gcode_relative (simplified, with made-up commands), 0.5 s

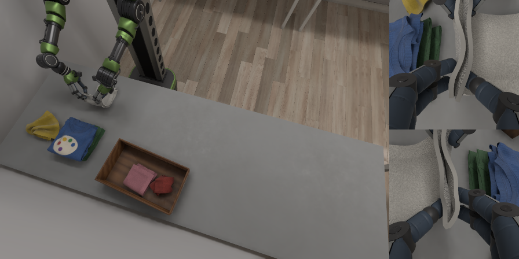R 549 -45 887, 53 53 -66, 78 1 63, 3, tips 0 -13 148, 12 7 148, -12 8 148. L 549 48 888, 53 -53 -66, -78 0 -63, 3, tips 0 13 147, 12 -6 147, -12 -8 148. Base. Camera 894 734 1835, -33 -9 -94, -28 96 1

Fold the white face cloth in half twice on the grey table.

T1 G91 G1 X5.7 Y-0.2 Z-2.8 A0.0 B0.6 C-0.5 S0.0
T2 G91 G1 X6.3 Y-0.3 Z-2.5 A0.0 B0.2 C0.0 S0.0
